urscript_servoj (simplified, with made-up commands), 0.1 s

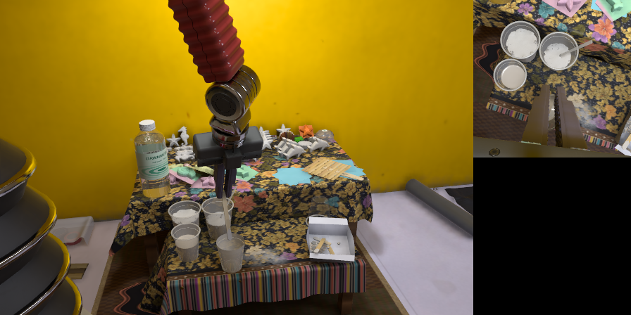R joints 21 91 69 -121 -27 49, 613 -112 359, 22 33 -92, 82 -57 -1, 8. Camera 38 -631 803, 70 58 -43, 62 -78 -4
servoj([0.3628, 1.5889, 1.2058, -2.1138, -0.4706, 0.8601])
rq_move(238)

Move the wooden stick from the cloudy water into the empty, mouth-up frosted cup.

servoj([0.3688, 1.6560, 1.1308, -2.1179, -0.4782, 0.8700])
rq_move(255)
